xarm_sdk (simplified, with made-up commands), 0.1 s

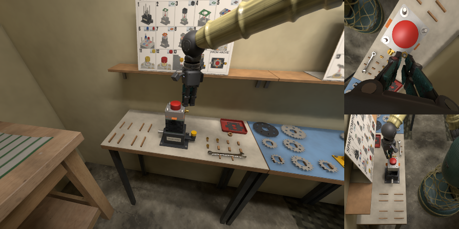R 661 -62 219, 1 1 -100, 98 22 1, 12. Camera 138 1 509, 82 2 -57, 2 -100 0
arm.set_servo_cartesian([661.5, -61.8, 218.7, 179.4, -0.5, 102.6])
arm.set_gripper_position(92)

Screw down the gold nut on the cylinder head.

arm.set_servo_cartesian([651.6, -61.2, 219.5, 179.9, -0.5, 77.1])
arm.set_gripper_position(3)
